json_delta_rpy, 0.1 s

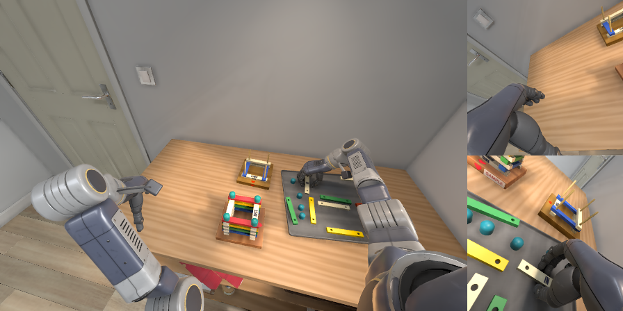R 553 -473 19, 0 0 -100, 54 84 0, 24, tips 15 27 124, 24 66 125, 7 66 125, -10 40 66, -22 39 60. L 455 143 204, 0 0 -100, -99 12 0, 96, tips 15 12 123, 21 -106 124, 4 -106 125, -13 -107 122, -28 -104 102. Base. Camera 116 -22 626, 75 -19 -64, -24 -97 0

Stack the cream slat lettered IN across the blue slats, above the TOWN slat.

{"right": {"grip": 0.19, "thumb": {"thumb_x": 0.1, "thumb_y": 4.8, "thumb_z": 0.0}, "index": {"index_x": -1.0, "index_y": -3.0, "index_z": 0.0}, "middle": {"middle_x": 0.0, "middle_y": -4.3, "middle_z": -0.2}}}
